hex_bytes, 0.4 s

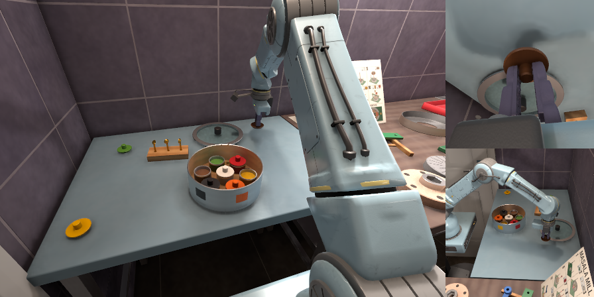R 133 323 713, -1 100 1, 3 1 -100, 14. Camera 402, 0 53 85, 100 0 0

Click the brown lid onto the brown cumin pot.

545B6D6D88058057E4FFF
